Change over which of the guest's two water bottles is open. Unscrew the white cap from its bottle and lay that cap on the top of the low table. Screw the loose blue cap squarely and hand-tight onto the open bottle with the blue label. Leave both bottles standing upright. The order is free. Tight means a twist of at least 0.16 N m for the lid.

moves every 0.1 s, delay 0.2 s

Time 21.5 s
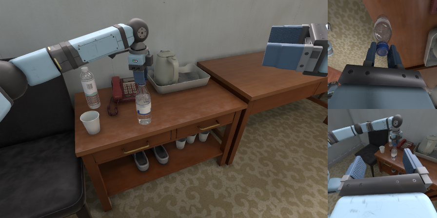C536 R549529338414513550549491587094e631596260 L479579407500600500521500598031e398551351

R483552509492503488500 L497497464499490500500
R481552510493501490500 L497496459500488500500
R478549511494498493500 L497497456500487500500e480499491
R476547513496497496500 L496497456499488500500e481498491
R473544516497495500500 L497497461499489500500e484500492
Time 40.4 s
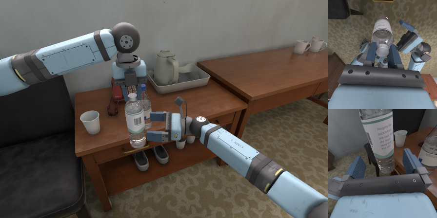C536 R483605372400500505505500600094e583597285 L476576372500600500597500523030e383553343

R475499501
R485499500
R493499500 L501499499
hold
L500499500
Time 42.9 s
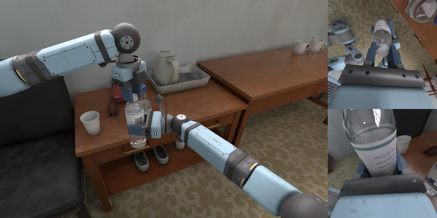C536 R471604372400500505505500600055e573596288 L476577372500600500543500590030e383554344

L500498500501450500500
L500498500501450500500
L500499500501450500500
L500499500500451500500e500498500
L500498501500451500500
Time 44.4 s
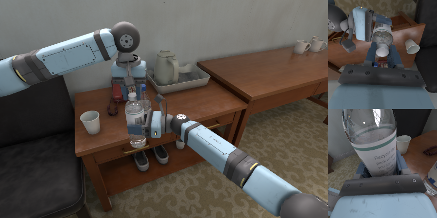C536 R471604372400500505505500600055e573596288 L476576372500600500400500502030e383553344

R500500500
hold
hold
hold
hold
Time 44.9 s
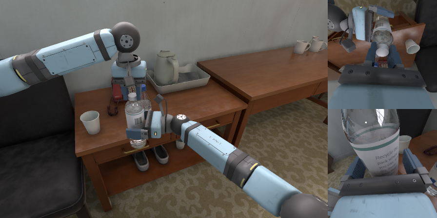C536 R471604372400500505505500600094e573596288 L476576372500600500400500502030e383553344

R512500500
R525500499 L499498501
R539499498500501499500 L497496504
R548498497500502497500e545498492 L492493508
R551495497500505493500e554489492 L484488517
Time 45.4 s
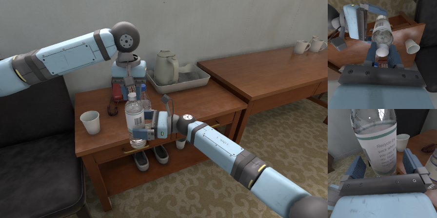C536 R484604372400501507507500600094e582597286 L475575373500600500400500502030e383553343

R548491497500508490500 L478484525500501500500
R546489497499510487500 L472480531500502500500
R545489498499511485500 L468477535501502501500
R544489497499511485500 L466477537501502501500e494489497
R544489497499511485500 L466478538500502500500e493480497
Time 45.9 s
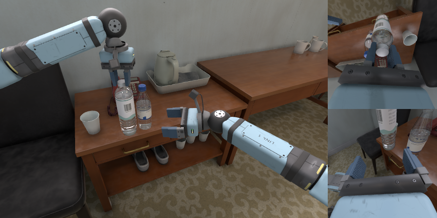C536 R510599370406524524524498597094e613585281 L461566389500600500400500505030e378550341

R544489497499510485500 L466482538500502500500e494480498
R544488497499510485500 L465485539501502500500
R545488497500511485500 L464491540501502500500
R545489497499511485500 L464497540501502501500
R545488497499511485500e514428489 L465504539501503501500
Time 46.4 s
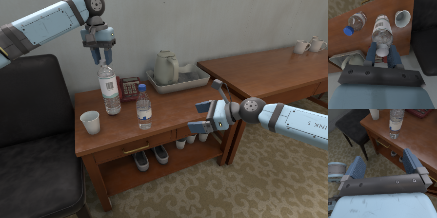C536 R532593368421547540541490591094e634554276 L443559409501600499400501508030e377543340

R544489497499511485500e506427489 L465509539
R536491497499509488500e501443490 L465514539501502500500
R525494498499506491500e498462493 L467519538501502500500
R513497500e497479497 L468522538500502501500
R504499500e498493500 L467523537500502501500
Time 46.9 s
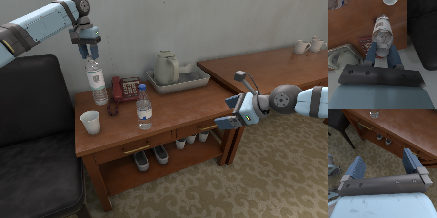C536 R554588367443564552553480582094e638522270 L422566433501600500401501513030e381543343

Re500500500 L470525535501502501500
L473527532501502501500
L479528524
L487526516501501501500
L494520509
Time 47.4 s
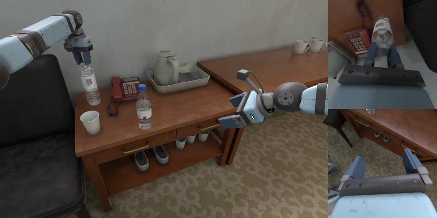C536 R554588367444564552553480582094e637520270 L408579448500600499401500516030e395544349

L499513503
L501507500
L500506500
L500507501
hold
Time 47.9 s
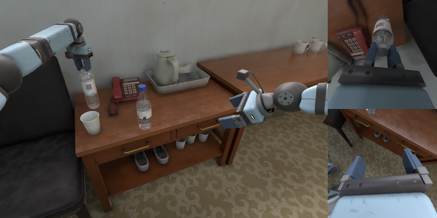C536 R554587367443564552553480582094e637520270 L406585451500600500401499517030e398546351

hold
hold
hold
R499501501
hold
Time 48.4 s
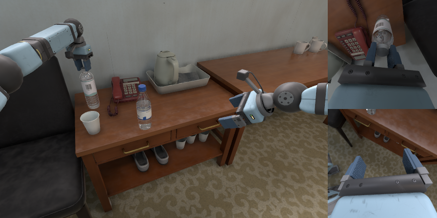C535 R554588367443564552553480582094e637520270 L406585451500600501401499517030e398546351

hold
hold
L500507500500483500500
L500507500500466500500
L500507500499456499500e501500501
L501507501499450499500e503500501
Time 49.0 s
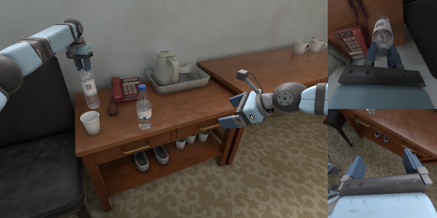C535 R554588367443564552553480582094e637520270 L406585451500600501400500492030e398547351

L501507500499448500500e501503500
L501507500499448500500e501503500
L500507500500447500500e499503501
L501507500500447500500e499503501
L500507500500447500500e499503501
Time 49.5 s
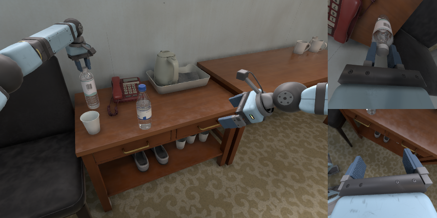C536 R554588367443564552553480582094e637520270 L406585451500600500451500413030e398547351

L500507501500447500500
L500507501500448500500
L501507500500447500500
L500507500500446500500
L499507501499450499500
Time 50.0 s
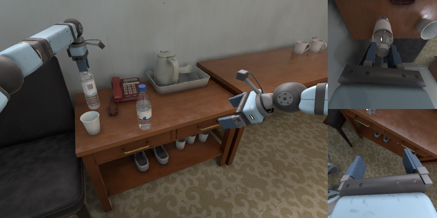C535 R554588367443564552553480582094e637520270 L406585451500600501546501411030e398547351

L500503501499469499500e502498500
R500501501 L500498500500488500500
L500490500
L500483500
L501484500
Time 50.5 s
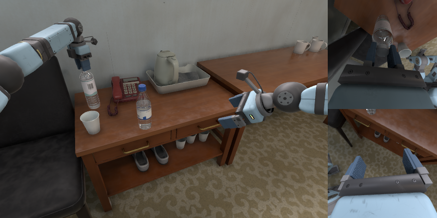C536 R554588367444564552553480582094e637520270 L406584450500600500582500443030e398546351

L500491500
L500496500
hold
hold
L500500500
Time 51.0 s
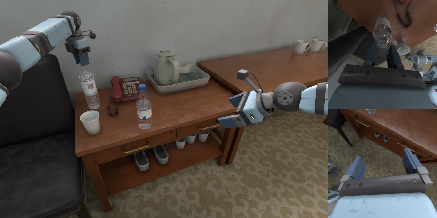C536 R554588367444564552553480582094e637520270 L406578450500600500582500443030e399544351

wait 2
L510500497500502500500
L522499493500504500500
L535498488499507500500
L545497484499509500500e493504497
L550499483500509500500
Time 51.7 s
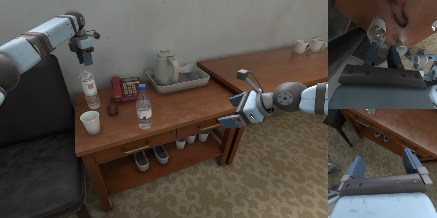C536 R554588367443564552553480582094e637520270 L418577447500600500577500437030e396546350

L549503483500509500500
L547511484500509499500
L544521485499509499500
L536531487499508500500e506513502
L529540490500507500500
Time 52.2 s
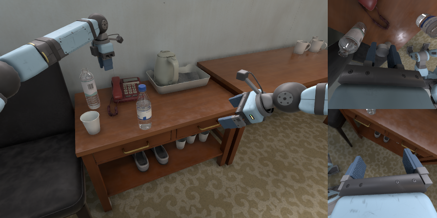C536 R554588367443564552553480582094e637520270 L441582438500600500567500425030e396551350

L521546493500506499500
L516550495500505500500
L511551497500504500500
L509551497500504500500e506519498
L508551497500504500500e507518498
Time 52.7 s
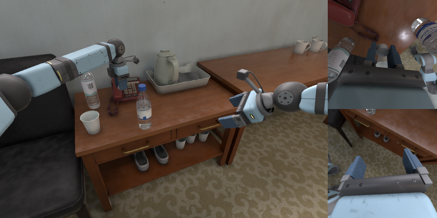C536 R554587367444564552553480582094e637520270 L453610434500600500557500418030e399562350

L507551498501504500500e508520498
L505549499e509520498
L502544499500501500500e510518498
L500529499
L500515499500500500525
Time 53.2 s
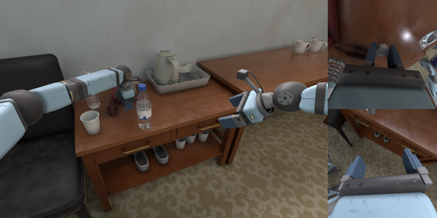C536 R554588367444564552553480582094e637520270 L455636433500600500553500415030e405572349

L500505500
hold
hold
hold
hold
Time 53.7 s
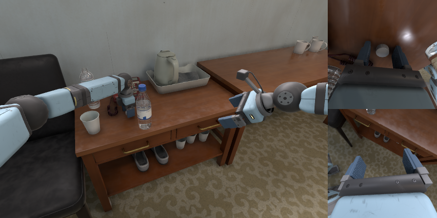C536 R554588367444564552553480582094e637520270 L456638433500600500553500415055e406574348

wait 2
L499489500501500500500
L497477501502500499500
L488471503507500499500
L478473505513500499500
L471478507516500498500
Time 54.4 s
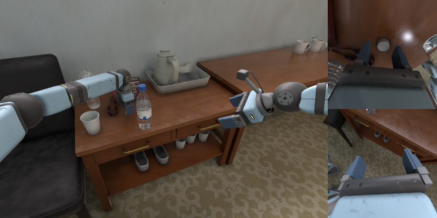C536 R554588367443564552553480582094e637520270 L453630434500600505553504415055e400571348

L468481508518500497500e458490483
L467482508519500497500e459490481
L468483507518500498500e463492480
L475487505514500498500
L482491504510500499500
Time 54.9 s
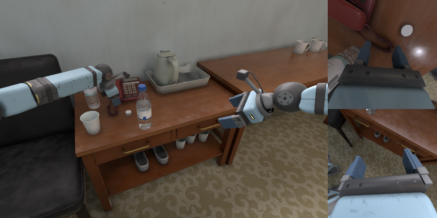C536 R554588367443564552553480582094e637520270 L436619438505592538554530421055e378566338

L490495502506500499500
hold
L500500501500500500500
hold
L500498499
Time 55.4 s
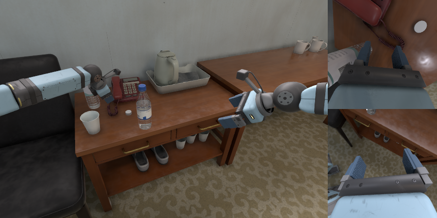C536 R554588367443564552553480582094e637520270 L431616439506588547554537425055e372565335

L501491492500501501500
L503482484500502501500
L505470476500503501500
L505462469500503502500
L506459465500503502500e480483486
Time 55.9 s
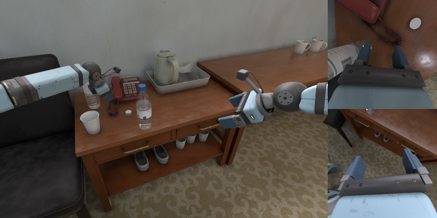C536 R554588367443564552553480582094e637520270 L433606431506588547551538423055e368562332

L506461466500504502500e483482488
L505468473500503502500
L503478480499502501500
L501489490
L501496497
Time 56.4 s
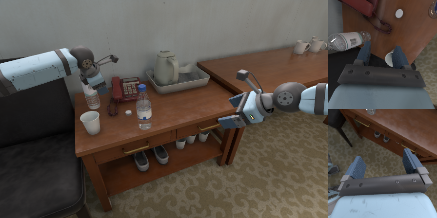C536 R554588367443564552553480582094e637520270 L435590416506588547546540421055e360555326

L501500500
hold
hold
L500500500
hold
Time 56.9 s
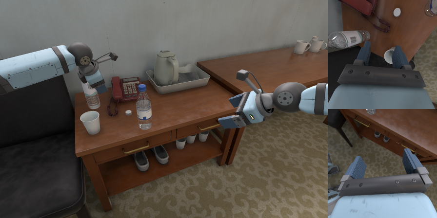C536 R554588367443564552553480582094e637520270 L435589416506588547546539420055e359555326

hold
hold
hold
hold
hold
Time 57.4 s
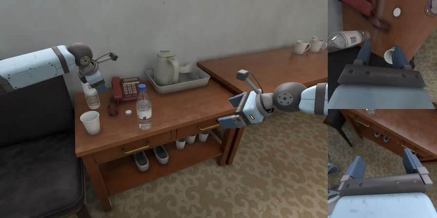C536 R554588367443564552553480582094e637520270 L435589416506588547546539420055e359555326

done
